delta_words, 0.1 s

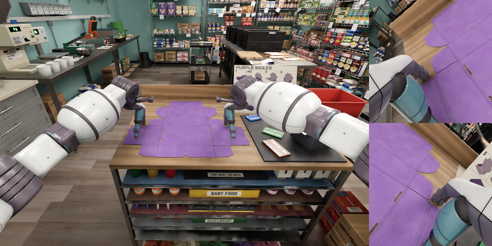R 224 485 747, 5 99 -13, 3 13 99, 119, tips 21 -14 152, 30 130 154, 6 131 155. L -223 485 748, -5 99 -13, 3 -13 -99, 119, tips 21 14 152, 30 -130 154, 6 -130 154. Base. Head 0 31. Camera 513, 0 52 85, 100 0 0

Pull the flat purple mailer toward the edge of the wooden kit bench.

R right 3 down 3 away 1 tipnear 1t500500500i500500500m501499501 L right 3 down 4 away 3 tipnear 1m500500500 B500500500
